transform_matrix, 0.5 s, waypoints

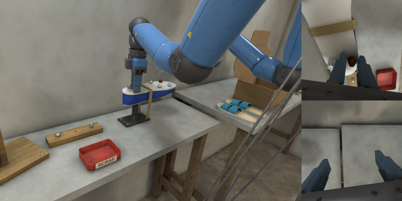R 432 -383 193, 43 -21 -88, -7 -98 20, 94. L 524 9 165, 0 0 -100, -85 53 0, 26. Camera 36 544 431, 55 -73 -40, -77 -64 10
right matrix: 0.899 -0.066 0.433 0.432 0.028 -0.978 -0.208 -0.383 0.437 0.199 -0.877 0.193; gripper: 0.094
left matrix: -0.526 -0.850 0.002 0.524 -0.850 0.526 0.002 0.009 -0.003 -0.001 -1.000 0.165; gripper: 0.026

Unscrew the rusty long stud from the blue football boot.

right matrix: 0.899 -0.066 0.433 0.432 0.028 -0.978 -0.208 -0.383 0.437 0.199 -0.877 0.192
left matrix: -0.999 0.043 0.003 0.523 0.043 0.999 -0.001 0.009 -0.003 -0.001 -1.000 0.165
